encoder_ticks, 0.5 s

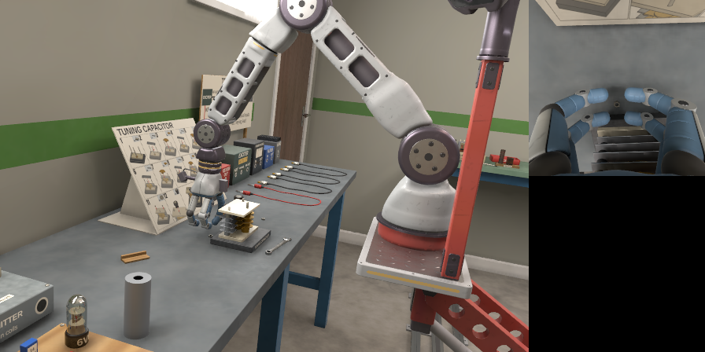R joints -1 41 111 0 28 93, 766 10 28, 0 0 -100, -3 -100 0, 20, tips 18 -18 131, 18 18 131, -18 18 131, -18 -18 131. Torso joints 482. Base. Camera 281 1070 442, 29 -93 -22, -94 -32 9
2036,2518,3311,2052,2361,3101,20,18,-18,131,18,18,131,-18,18,131,-18,-18,131,482,0,0,2048

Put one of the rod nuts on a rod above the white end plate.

2035,2552,3310,2046,2324,3133,20,18,-19,131,18,18,130,-18,17,131,-18,-18,131,482,0,0,2048
